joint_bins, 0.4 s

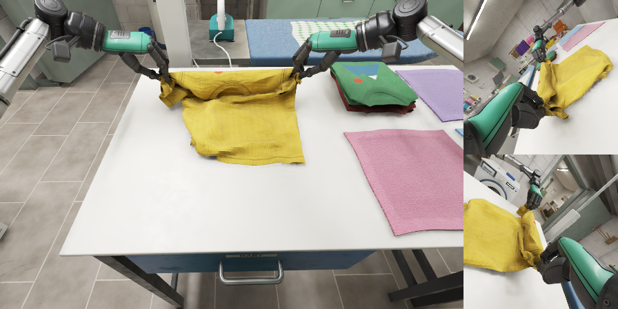R joints 83 42 -67 60 121 -62 -65, 658 -182 981, 18 30 -94, 32 88 34, 0, tips 17 51 119, 17 63 126, 4 55 123, -13 53 122, -28 55 109. L joints 73 32 -39 53 103 -80 -71, 648 181 981, 14 -34 -93, -19 91 -36, 0, tips 18 -51 119, 21 -61 126, 3 -53 123, -13 -52 122, -28 -54 110. Torso joints 235. Base. Head 0 42. Camera 141 0 1283, 65 0 -76, 0 -100 0

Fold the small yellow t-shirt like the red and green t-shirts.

129 139 126 136 144 121 120 0 128 128 128 128 128 128 128 128 128 128 128 128 128 128 128 120 141 134 146 131 133 141 0 128 128 128 128 128 128 128 128 128 128 128 128 128 128 128 127 128 128 128 128 128
